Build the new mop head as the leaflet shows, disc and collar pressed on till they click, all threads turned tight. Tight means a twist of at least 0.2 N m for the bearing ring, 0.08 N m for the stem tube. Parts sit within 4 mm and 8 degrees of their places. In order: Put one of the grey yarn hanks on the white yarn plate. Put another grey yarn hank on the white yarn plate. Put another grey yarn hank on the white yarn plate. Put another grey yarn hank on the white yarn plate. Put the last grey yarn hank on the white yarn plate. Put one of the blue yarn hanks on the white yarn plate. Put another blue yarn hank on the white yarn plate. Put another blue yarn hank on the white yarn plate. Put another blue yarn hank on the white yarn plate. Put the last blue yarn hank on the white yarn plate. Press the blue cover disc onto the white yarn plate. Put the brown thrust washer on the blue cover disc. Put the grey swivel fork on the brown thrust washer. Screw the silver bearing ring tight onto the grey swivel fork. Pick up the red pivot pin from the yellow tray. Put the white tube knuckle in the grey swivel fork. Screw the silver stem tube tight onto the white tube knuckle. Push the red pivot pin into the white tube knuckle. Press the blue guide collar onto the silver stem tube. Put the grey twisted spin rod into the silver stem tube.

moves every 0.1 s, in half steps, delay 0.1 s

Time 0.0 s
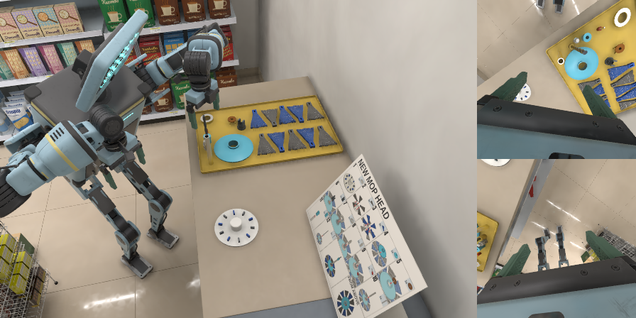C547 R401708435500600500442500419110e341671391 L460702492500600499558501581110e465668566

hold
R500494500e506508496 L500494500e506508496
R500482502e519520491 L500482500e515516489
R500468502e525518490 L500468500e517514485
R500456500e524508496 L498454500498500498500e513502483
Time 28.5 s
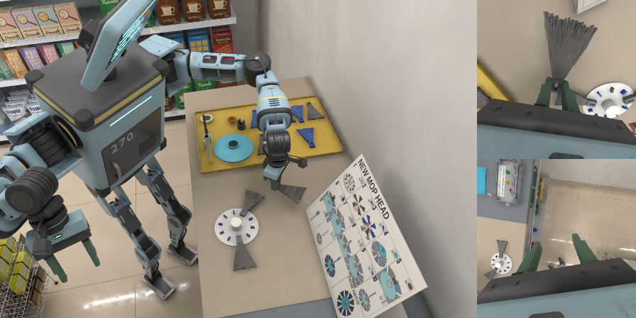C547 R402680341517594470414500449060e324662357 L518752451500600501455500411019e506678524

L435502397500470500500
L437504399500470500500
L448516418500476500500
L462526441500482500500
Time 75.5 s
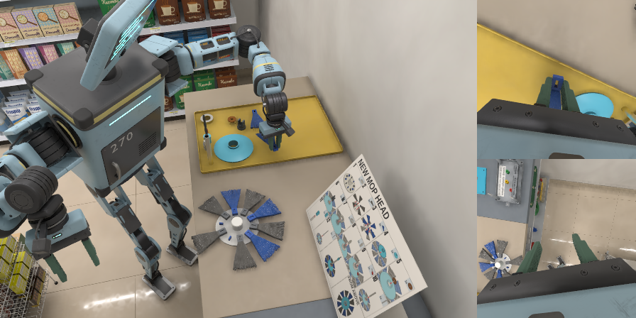C547 R402680341517594470414500449060e323661358 L520751499500600500408500461019e499676572

L427504396500456500500e529498410
L427504396500456500500e525500404
L427502394498458500500e517500397
L427504396500458502500
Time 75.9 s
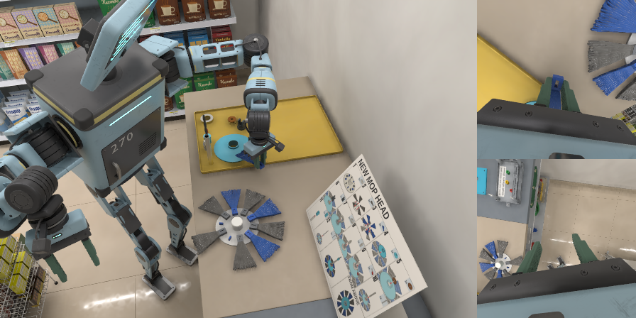C547 R402680341517594470414500449060e324661358 L504751476500600500425500434019e505675552

L429500395500458500500
L427506396500458500500
L429502397498458500500e486506387
L429502397498458500500e478504388
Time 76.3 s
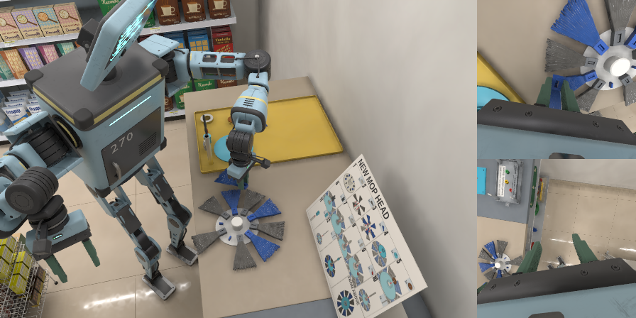C547 R402680341517594470414500449060e324661358 L489752453500600500449500414019e506677528

L429502397500458500500e468508387
L431504401500460500500
L442514416498466500500
L456526439498474500500
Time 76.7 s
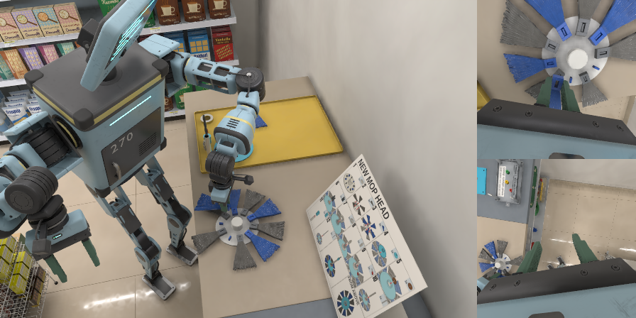C547 R402680341517594470414500449060e324662358 L474753430500600500477500403019e499679503

L478520468
L495508490500496500500
hold
hold
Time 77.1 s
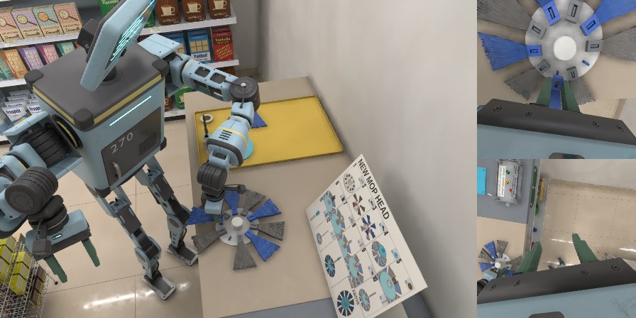C547 R402680341517594470414500449060e324662358 L470756424500600500486500401019e494682494

L502514500
L504526500500502500500
L504530500
L502526500
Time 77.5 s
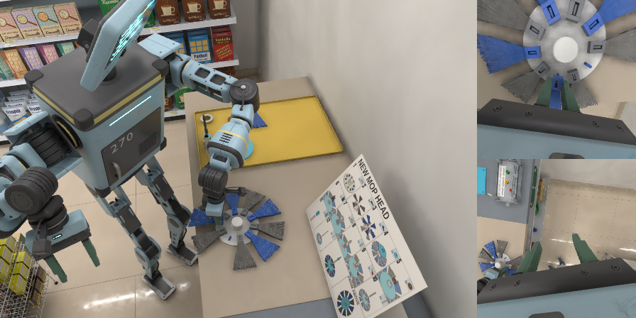C547 R402680341517594470414500449060e324662358 L470760424500600500485500401019e494684494

L500526500
L500522500
L500512500
hold
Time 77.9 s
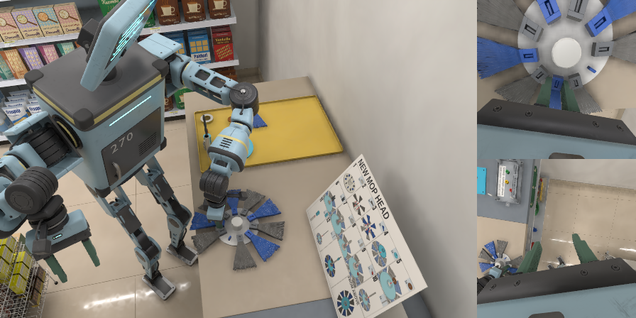C547 R402680341517594470414500449060e324662358 L470765424500600500485500401019e494687493

hold
L500504500500500500510
L500504500500500500503
L500500500
L498494502
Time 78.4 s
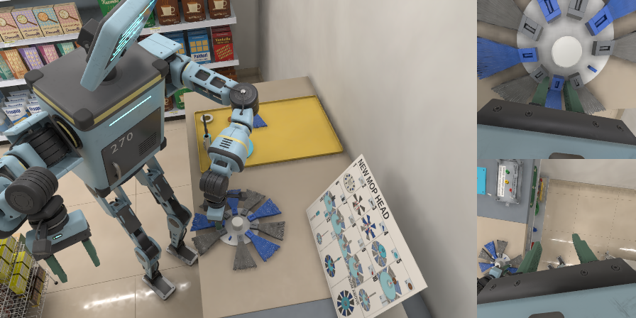C547 R402680341517594470414500449060e324662358 L470765424500600500485500401029e494687494

L497470508500502500500
L503434516500508500500
L511424545500516500500
L522446588500526500500e540456581
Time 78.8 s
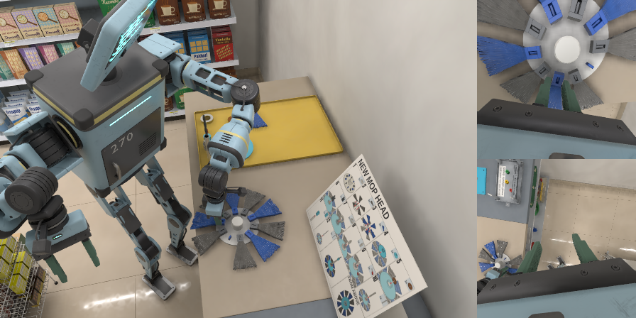C547 R402680341517594470414500449060e324662358 L470758426500600500483500402022e495683496

L528474616500530500504e544468607
L531490625500530500500e540482617
L531500629502530500500e529492622
L531502629502530500500e519492630
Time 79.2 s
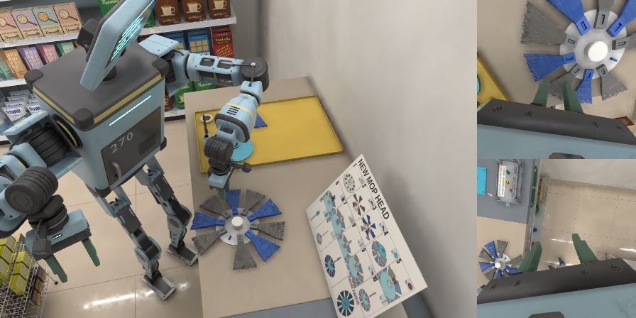C547 R402680341517594470414500449060e324662358 L475750448501600499463499407026e504676517

L531500627500530500500e506492633
L529504628502530502500e496498636
L531502627502530500500e484498641
L531500627502530500500e468502642
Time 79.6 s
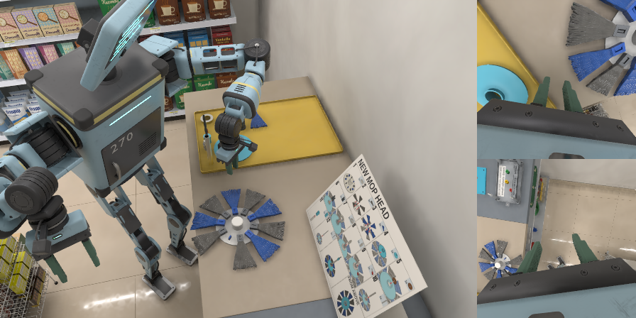C547 R402681341517594470414500449060e324662358 L482750476500600499443499418026e506675547

L529500626502530500500e453502645
L529500626500528500500
L531500627500528500500
L531500627502530500500
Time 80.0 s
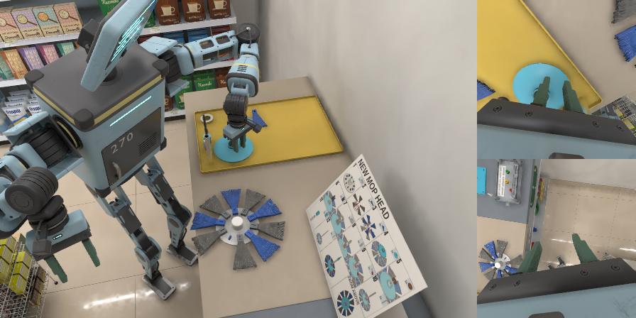C547 R402681341517594471414500449060e324662358 L488751504500600499426499433026e496676578

L531502627502530500500
L531502627502530500500
L531500627502530498500
L531500627500530498500e387522564
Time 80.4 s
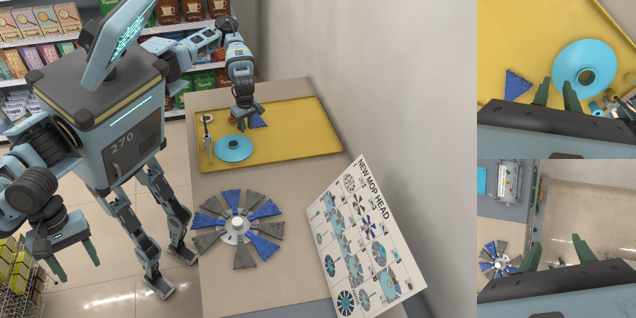C547 R402680341518594470414500449060e324662358 L494751532499600499413499451026e472680604

L531502627500530500500e394520550
L529504626502532500500e409512536
L528518612502530500500e434502523
L522546590500526500500e461500511
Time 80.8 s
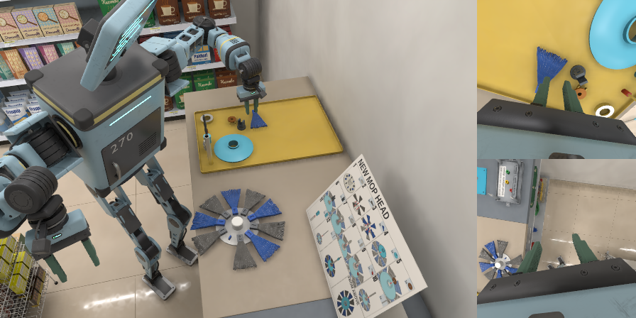C547 R402680341518594470414500449060e323662358 L501751560500600499404500472026e449684616

L516546557500520500500e484498505
L506524525e498500500
hold
hold
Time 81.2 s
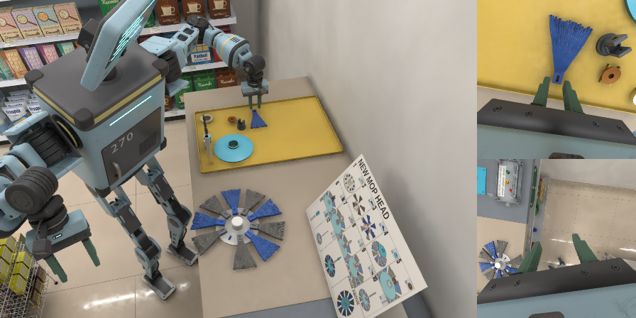C547 R402680341517594470414500449060e324662358 L504759574499600499401499485026e444684618

L500500500
L500502498500500498500
L498506494500498498500
L497512492
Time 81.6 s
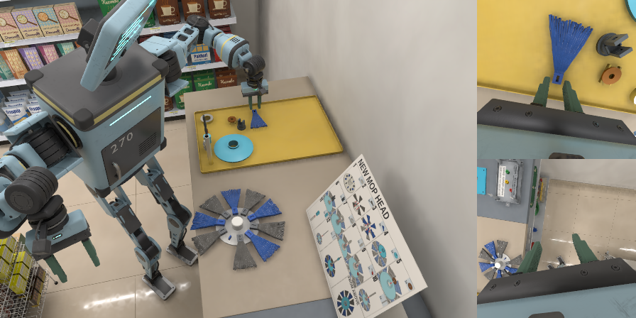C547 R402680341517594470414500449060e324662358 L504759573500600500401500485026e444684618

L498518494
L500522498
L500524500
L500518500
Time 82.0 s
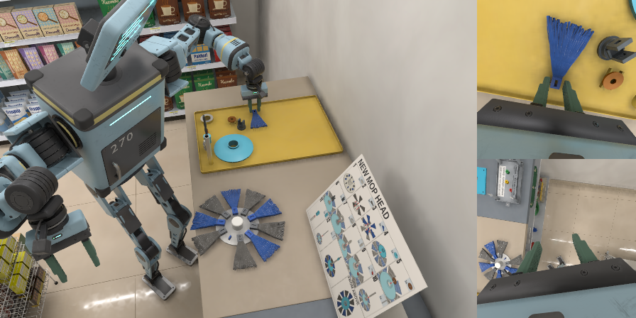C547 R402680341517594470414500449060e324662358 L503762572500600500401500484026e445684617

L500508500
L500502500502500500486
hold
L500500500500500500500
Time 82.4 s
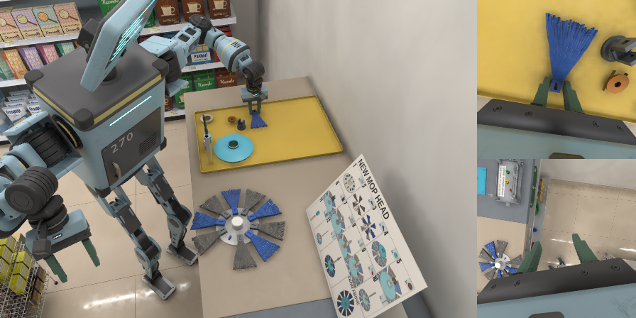C547 R402680341517594470414500449060e324662358 L503765572500600500401500484022e446684617

hold
L500478494e494506502
L501438484500504500492e490504503
L501424454500508500500e512498497
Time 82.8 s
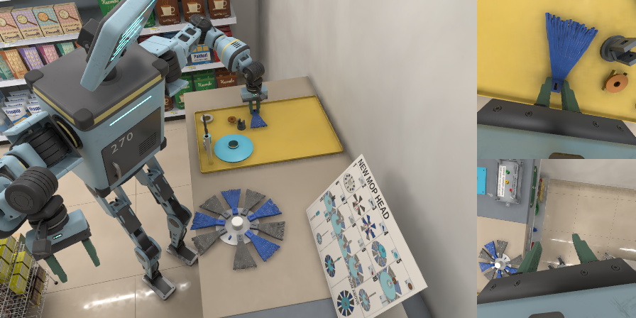C547 R402680341517594470414500449060e324661358 L503763572500600500401500484019e446684617

L502446414500512500500e555492482
L505470382500514500500e591488466
L505488372500514500500e608486452
L503498370500514502500
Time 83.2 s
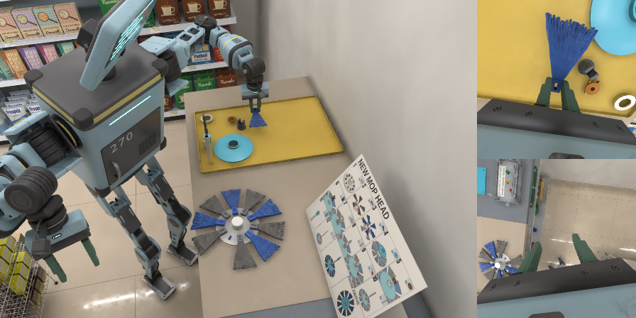C547 R402680341517594470414500449060e323661358 L504751555501600500400501493019e456683614

L501500370500514502500
L497500371498512500500
L489502371498512500500
L481502372498514500500e590476390
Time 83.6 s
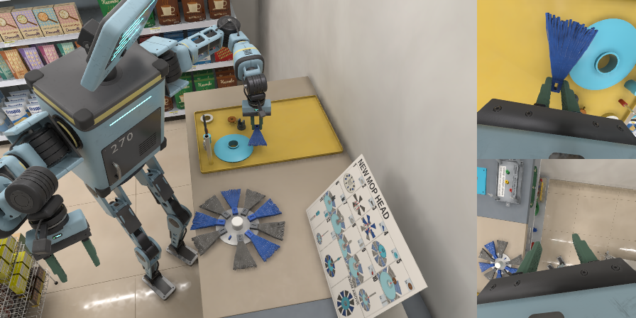C547 R402680341517594470414500449060e324662358 L505750526500600500400500502019e481679597

L475502372498514500500e581476382
L471500374500514500500e569484379
L467502375500514500500
L467502373498514500500
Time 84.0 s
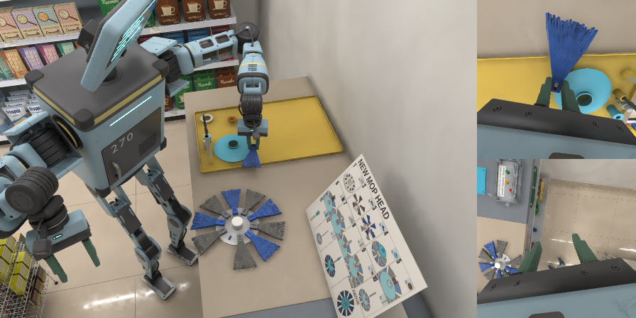C547 R402681341517594470414500449060e324662358 L500751498500600501401500513019e499674572

L467502375498514500500
L469502375498514500500e517498369
L469502373498514500500e508498368
L467502373500514500500e495504369
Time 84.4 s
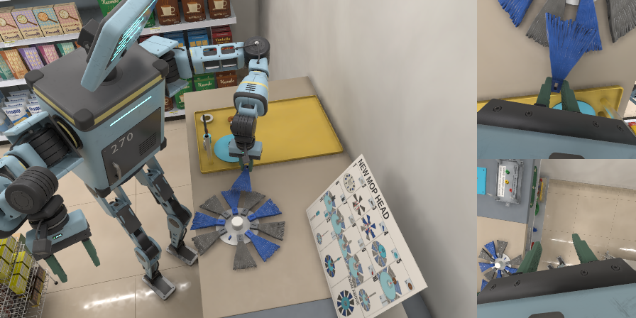C547 R402680341517594470414500449060e324662358 L493751471500600500403500523019e506674543

L467504375500512502500e485510373
L469498373498512500500
L467504375498514500500
L467502373498514500500
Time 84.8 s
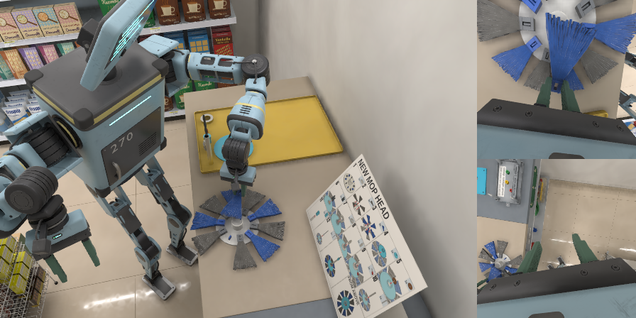C547 R402680341517594470414500449060e324661358 L486752443500600501405500532019e503676514

L467504375500514500500
L472510388498512500500
L478524410498510500500
L488526443
